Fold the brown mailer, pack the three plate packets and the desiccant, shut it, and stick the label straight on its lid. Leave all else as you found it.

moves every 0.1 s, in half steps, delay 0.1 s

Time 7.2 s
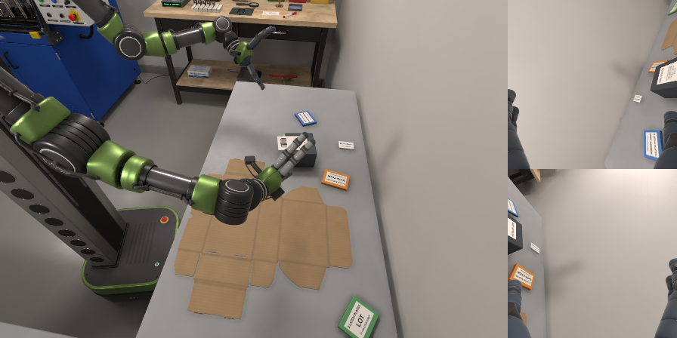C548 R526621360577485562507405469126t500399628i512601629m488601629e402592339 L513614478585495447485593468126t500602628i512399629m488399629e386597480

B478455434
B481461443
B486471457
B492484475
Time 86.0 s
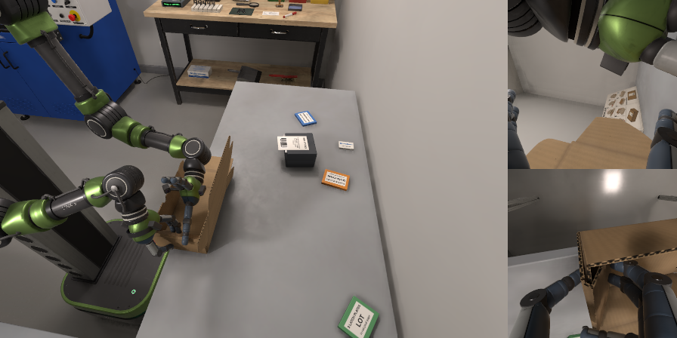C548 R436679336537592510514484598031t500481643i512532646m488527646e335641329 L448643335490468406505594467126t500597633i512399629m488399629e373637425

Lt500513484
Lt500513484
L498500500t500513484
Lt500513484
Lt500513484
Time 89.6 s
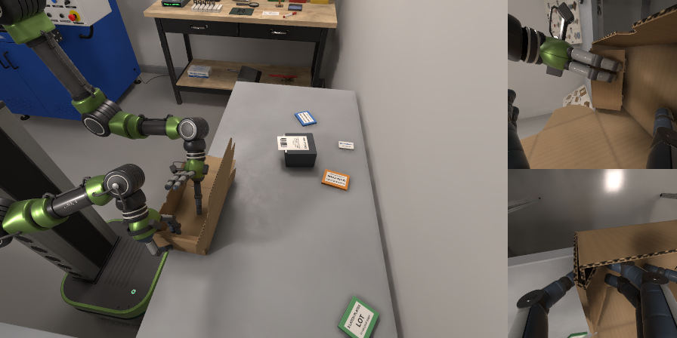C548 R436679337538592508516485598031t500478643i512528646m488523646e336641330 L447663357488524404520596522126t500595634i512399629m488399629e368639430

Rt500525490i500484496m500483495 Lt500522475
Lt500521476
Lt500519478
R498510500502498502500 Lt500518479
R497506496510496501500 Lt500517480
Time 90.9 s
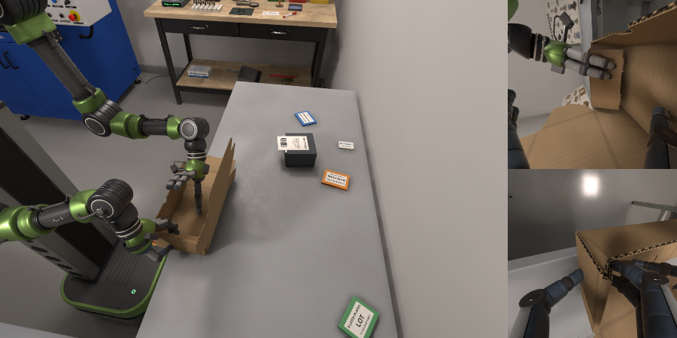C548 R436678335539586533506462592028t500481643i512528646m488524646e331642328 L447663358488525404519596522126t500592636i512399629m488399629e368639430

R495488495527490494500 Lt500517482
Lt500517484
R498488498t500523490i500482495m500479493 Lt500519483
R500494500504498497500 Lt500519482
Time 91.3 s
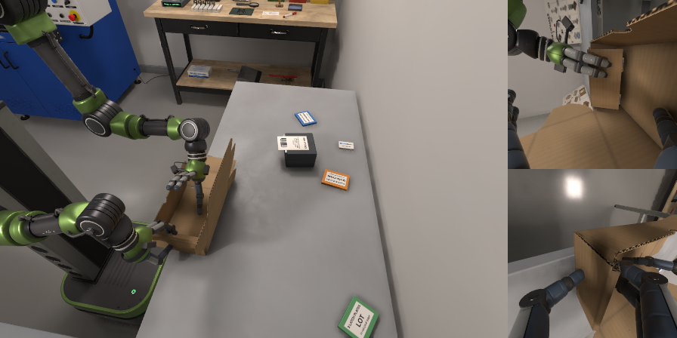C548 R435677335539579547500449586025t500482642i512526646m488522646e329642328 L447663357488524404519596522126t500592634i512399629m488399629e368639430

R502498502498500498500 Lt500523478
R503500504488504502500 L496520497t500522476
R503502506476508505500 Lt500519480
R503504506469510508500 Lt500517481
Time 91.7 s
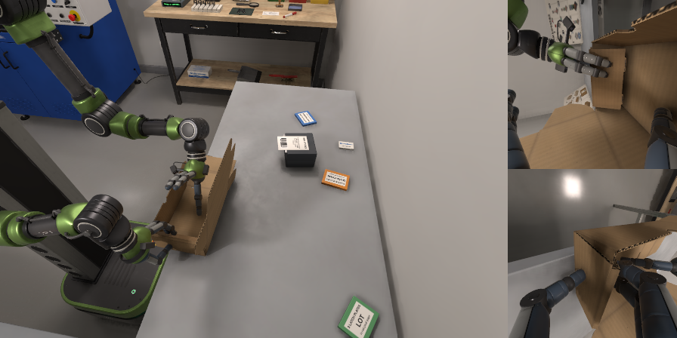C548 R435677334540579546500450586023t500483642i512525646m488521646e329642328 L447663357488524404520596521126t500594635i512399629m488399629e368639430

R505508505465512509500 Lt500516483
R505512505463514509500 Lt500515483
R505514505463514507500 Lt500516483
R505518505463514509500i500487497m500484495 Lt500516482
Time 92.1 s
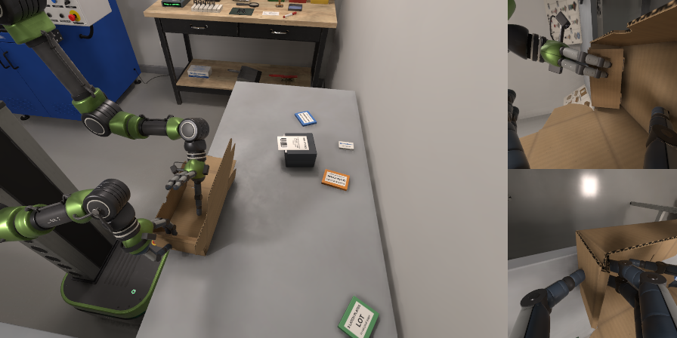C548 R435677335539587529507465593022t500482642i512524645m488520645e331642328 L447663357488524404520596521126t500592636i512399629m488399629e368639430

R506518503467512508500 Lt500517483
R506518501475510507500t500520491i500485496m500482495 Lt500518483
Lt500521480
R504518497492502503500 Lt500520478
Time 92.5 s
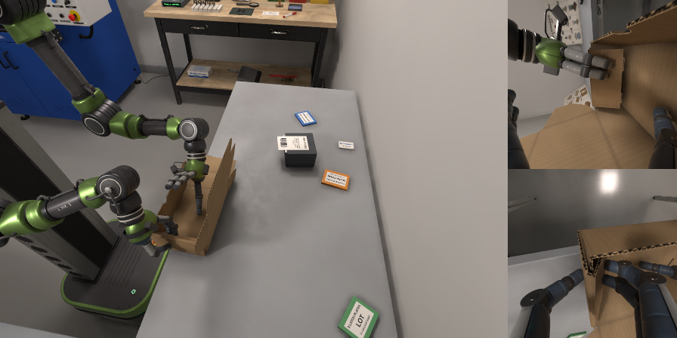C548 R435677335538592512514482597022t500481643i512523644m488519644e335641329 L447663357488523404521596521126t500592636i512399629m488399629e368639430

Lt500520478
Lt500518480
Lt500517481
R504520497504498501500 Lt500516481
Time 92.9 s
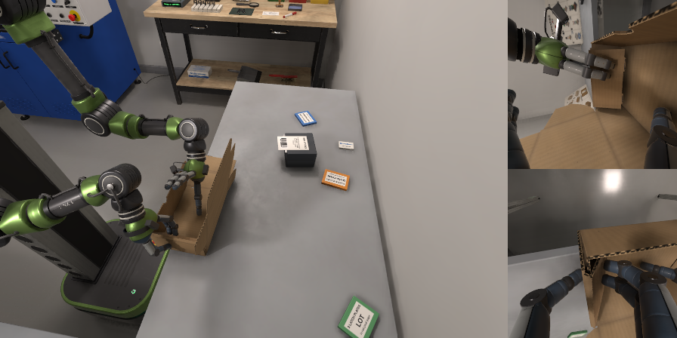C548 R435677336538592510515484597022t500481643i512522644m488518644e335641329 L447663357488523403521596520126t500594635i512399629m488399629e368639430

R504520497512496500500 Lt500517481
R504520497520492497500 Lt500519480
R501516496524490497500 Lt500520479
R501512496528490496500 Lt500519479
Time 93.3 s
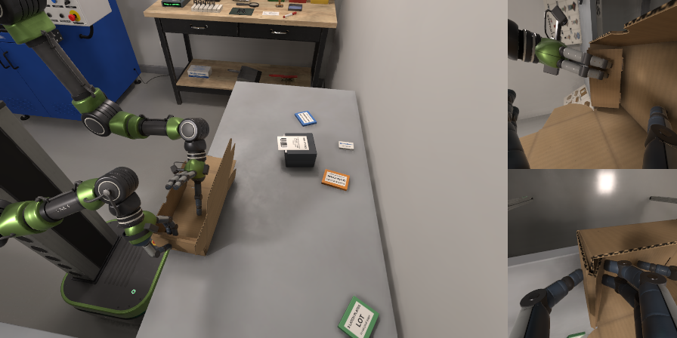C548 R435677335539591517512476596022t500481643i512522644m488518644e334641329 L447664358488524404521596521126t500590638i512399629m488399629e368639430

R501510496528488496500 Lt500519479
R501506496529488494500 Lt500519479
R502504498529488494500 Lt500519479
R500500498529488494500t500519492i500483494m500480492 Lt500520479
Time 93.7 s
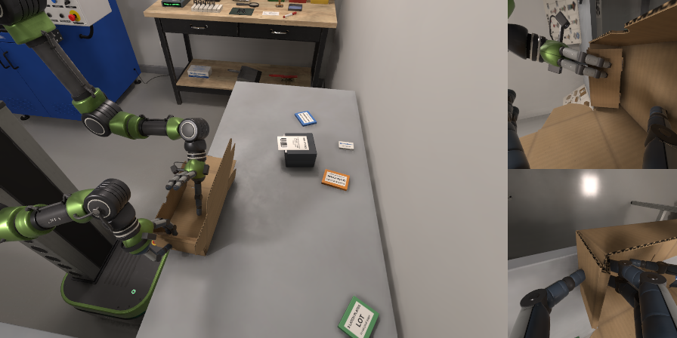C548 R435677335540586533506462592022t500483642i512524645m488520646e331642328 L447664358488524404520595522126t500590638i512399629m488399629e368639430

R500498498529488494500 Lt500520479
R500496498524490495500 Lt500520479
Rt500518493i500482493m500479491 Lt500520479
Lt500520479
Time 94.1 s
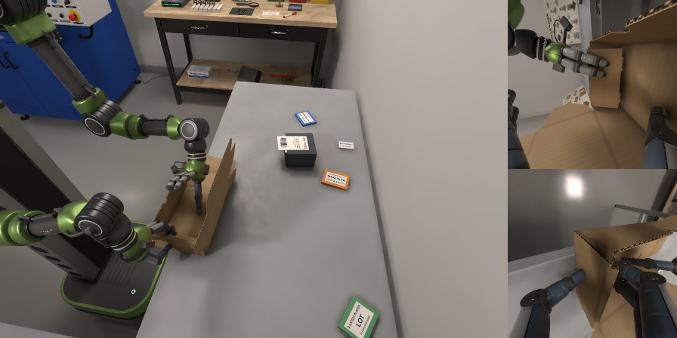C548 R435677334540579547500449586022t500483642i512524646m488520646e329642328 L447664358488525404520596522126t500590638i512399629m488399629e368639430

Lt500520479
R503500504494502501500 Lt500520479
R503504506482506504500 Lt500520479
R503506508473510506500 Lt500520479
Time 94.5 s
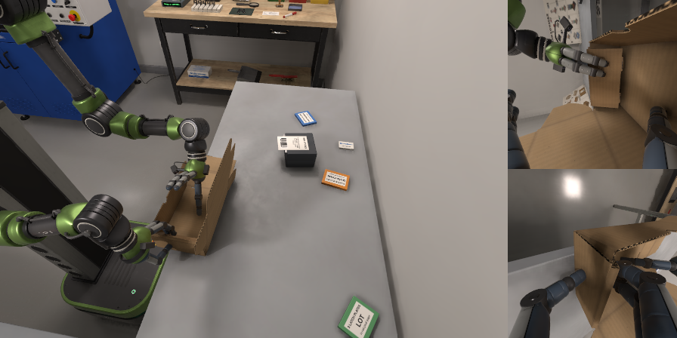C548 R435677334540579546500450586021t500483642i512524645m488520646e329642328 L447664358488525404520596522126t500590638i512399629m488399629e368639430

R503508508467512507500 Lt500520479
R505510505465512507500 Lt500520479
R505514505465514509500i500485496 Lt500520479
R505518505465514509500 Lt500520479
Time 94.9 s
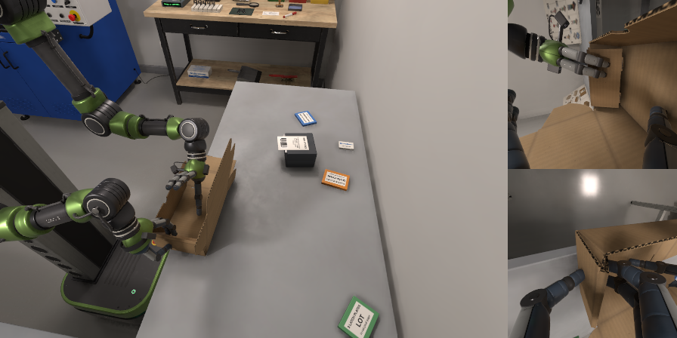C548 R435676335539587529507466594020t500482643i512522644m488518645e331642328 L447664358488524404520596522126t500590638i512399629m488399629e368639430

R504520503465514509500i500487497m500483494 Lt500520479
R504520501471510508500t500521491m500484495 Lt500520479
Lt500520479
Lt500520479
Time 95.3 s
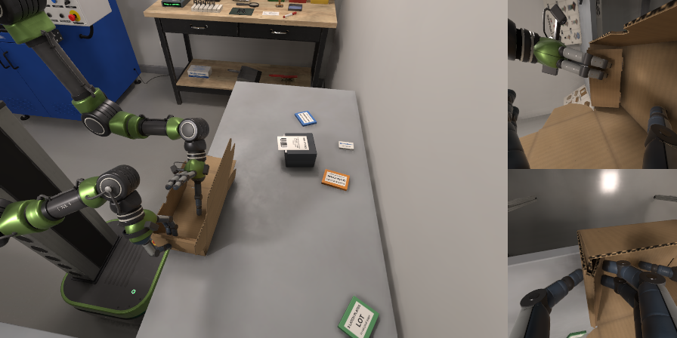C548 R435677336538592511515482597020t500481643i512520643m488517643e335641329 L447664358488524404521596521126t500590638i512399629m488399629e368639430

Lt500520479
Lt500520479
Lt500520479
Lt500520479
Lt500520479
R504520501t500513495i500493499m500491498 Lt500520479
R506522511t500501500i500499500m500499500 Lt500520479
R506524515t500499500i500501500m500501500 Lt500520479
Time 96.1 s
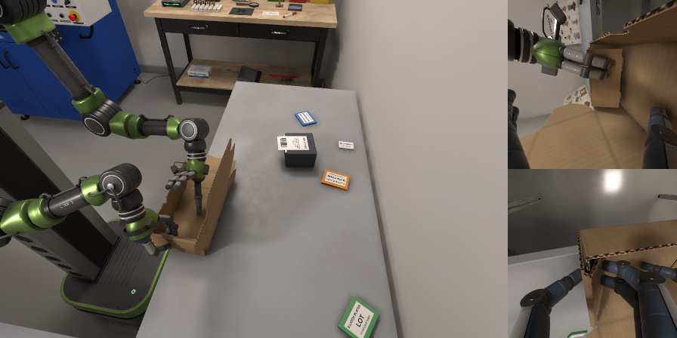C548 R435677336537592509515484598021t500481643i512520643m488517643e335641329 L447664358488524404521596521126t500590638i512399629m488399629e368639430

R506522515t500499500i500502500m500502500 Lt500520479
L497512492t500520479
L495504495t500520479
Rt500499501i500505503m500506503 L495488495491502505500t500520479
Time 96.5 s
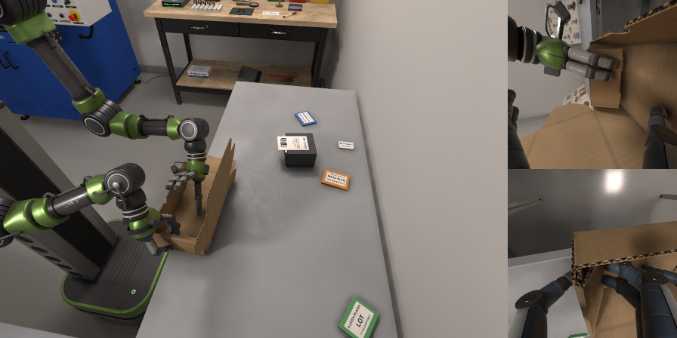C548 R436679337537593508516485598030t500473644i512523643m488519643e336641330 L447664358488525404520595522126t500590638i512399629m488399629e368639430

Rt500503500i500503503m500503503 L497464496489502506500t500519479
Rt500507499i500498502m500498501 L500438498483500506500t500518480
Rt500510497i500492499m500492498 L506412501475500507500t500513485
Rt500506498i500493498m500494498 L508402503467498508500t500509491
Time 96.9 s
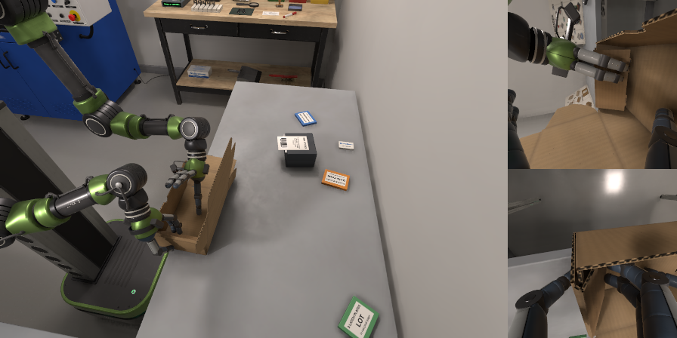C548 R437680338536593508516485598033t500474645i512527646m488523646e337641330 L448660357487521403518597518126t500596634i512399629m488399629e368639430

Rt500504499i500496499m500496499 L510400499459498512500t500503497
Rt500501501i500498500m500498500 L510414487455498512500t500501499
Rt500500501i500499500m500499500 L508432467453498512500
Ri500499500 L505454447453498512500
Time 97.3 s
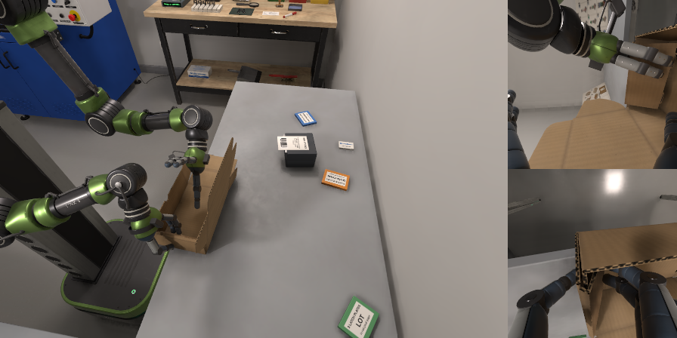C548 R436680338536593508516485598030t500476644i512525646m488521646e336641330 L449644357488501401513599499126t500604626i512399629m488399629e370638431

Rt500501500m500500501 L501468431455498510500
Rt500501500i500500501 L496482424463498509500
Rt500499500 L489494419474498505500
L486508425484498504500
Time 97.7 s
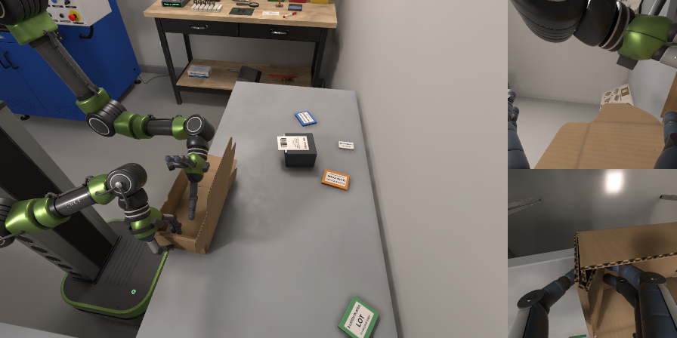C548 R436680338536593508516485598031t500475645i512525646m488522647e336641330 L450637347489476404507597475126t500602628i512399629m488399629e372638429

Ri500500499m500500499 L486522439
L488534459
Rm500501500 L493540479
L497542492
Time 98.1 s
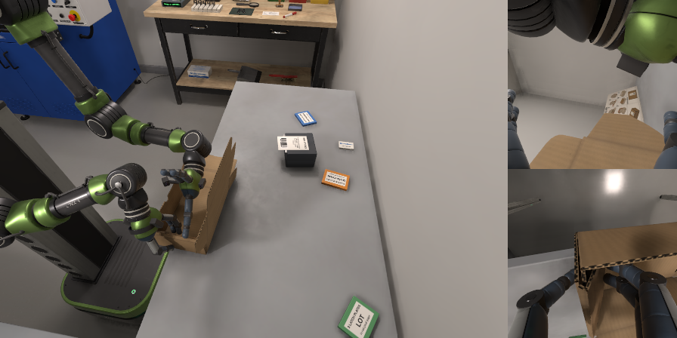C548 R436680338536593508516485598033t500474645i512526646m488522646e336641330 L448639337490469405505595469126t500602628i512399629m488399629e372637426

L498538498
L498538500
L496536501t500508494
Ri500500501 L498532500t500512490
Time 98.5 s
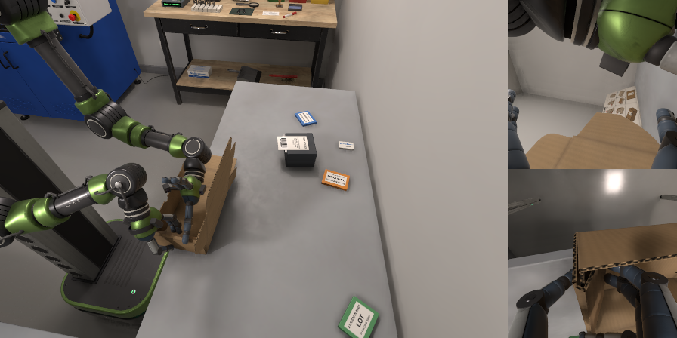C548 R436680338536593508516485598034t500473645i512527646m488523647e336641330 L448644336490469406506595468126t500594634i512399629m488399629e373637426

Lt500517486
Lt500521482
Ri500499500 Lt500524478
Lt500526475
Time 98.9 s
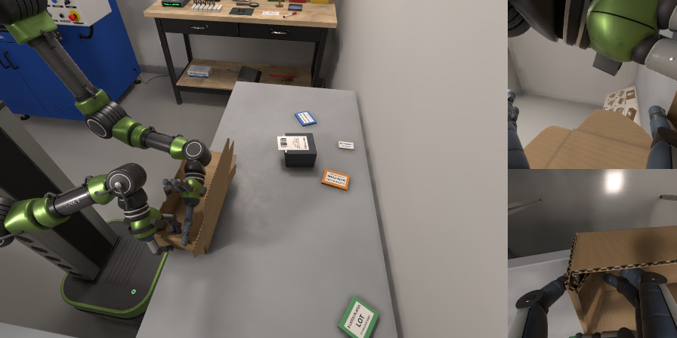C548 R436680338536593508516485598035t500473645i512528647m488523647e337641330 L448646335490468406506594467126t500589638i512399629m488399629e373637425

Lt500526474
Lt500525474
hold
Rt500503499i500497499m500498499 Lt500523475
